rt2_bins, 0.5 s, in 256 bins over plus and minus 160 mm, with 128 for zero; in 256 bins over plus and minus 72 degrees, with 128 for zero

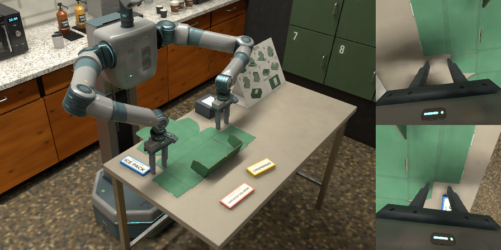R 520 -259 16, 0 -4 -100, 0 -100 4, 59. L 512 210 14, 0 5 -100, 0 -100 -5, 58. Base. Camera 1485 -1127 1155, -55 61 -57, 74 68 1

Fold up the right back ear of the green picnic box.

0 129 128 128 128 128 128 137 128 121 142 127 127 128 133 128 128 128
